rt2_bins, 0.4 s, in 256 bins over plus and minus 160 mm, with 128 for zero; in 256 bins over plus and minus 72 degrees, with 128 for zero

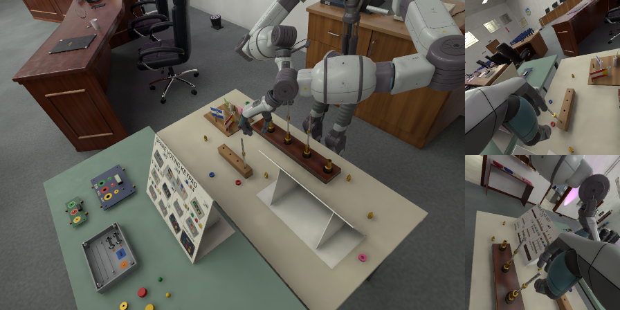R 481 109 296, 5 3 -100, 69 72 6, 26, tips 21 35 153, 34 81 154, 9 81 154. L 698 161 285, 0 -1 -100, -72 70 0, 32, tips 22 -32 153, 34 -84 154, 9 -84 154. Base. Camera 1160 815 1017, -31 -61 -73, -80 58 -14

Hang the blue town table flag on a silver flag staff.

0 164 90 121 128 129 122 219 128 133 128 127 125 128 128 126 128 164 96 119 128 128 128 186 128 128 128 128 128 128 128 128 128 128 128 128
